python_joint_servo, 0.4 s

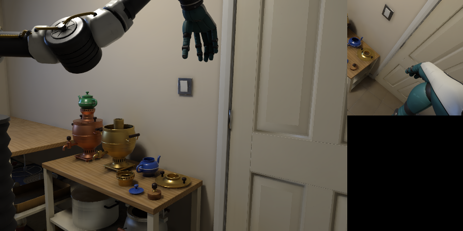R joints 49 79 74 76 -99 -16, 367 -666 583, 0 0 -100, 100 0 0, 96, tips 15 -12 123, 21 106 124, 4 106 125, -13 107 122, -28 104 102. Torso joints 437. Base. Camera -344 -1003 525, 86 49 -15, 49 -87 2
arm.servo_j([0.859, 1.379, 1.288, 1.328, -1.721, -0.280])
arm.gripper.move(0.096)
arm.move_thumb(0.015, -0.012, 0.123)
arm.move_index(0.021, 0.106, 0.124)
arm.move_middle(0.004, 0.106, 0.125)
arm.move_ring(-0.013, 0.107, 0.122)
arm.move_little(-0.028, 0.104, 0.102)
torso.move(0.437)
base.move(0.000, 0.000, 0.000)

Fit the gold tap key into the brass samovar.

arm.servo_j([0.856, 1.385, 1.304, 1.335, -1.723, -0.268])
base.move(0.033, -0.061, 0.226)
